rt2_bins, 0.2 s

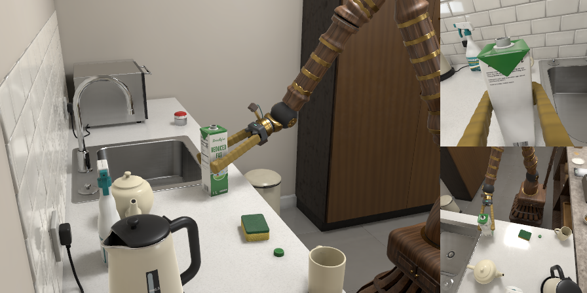R 829 -245 112, 92 21 -35, 22 -98 -1, 71. Camera 1180 1066 670, -27 -90 -35, -96 29 -2

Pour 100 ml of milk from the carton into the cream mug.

0 128 128 128 128 128 128 129
